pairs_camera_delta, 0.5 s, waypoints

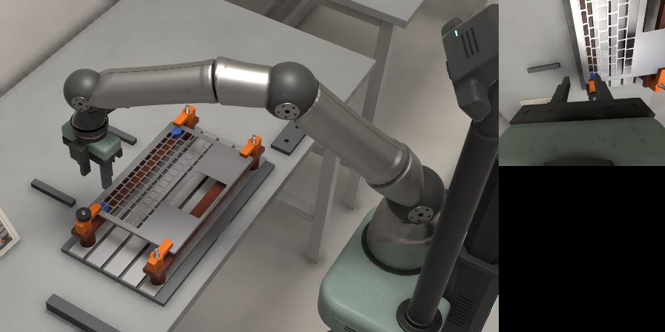R -302 19 1638, -5 68 73, 81 45 -37, 46. Base. Camera 1349, 5 -68 -73

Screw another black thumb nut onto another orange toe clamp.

position x=+38 y=-86 z=+124 rotation rx=+2.4 ry=-34.2 rz=-36.1
